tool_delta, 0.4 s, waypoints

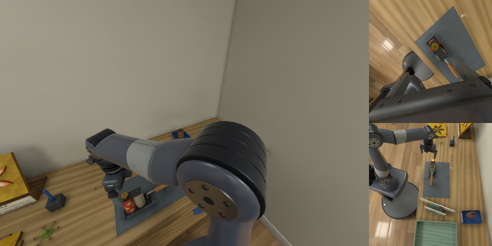R -229 465 262, 0 100 0, -13 0 99, 110. Base. Camera 1529, 0 55 84, 100 0 0

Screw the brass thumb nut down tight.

done
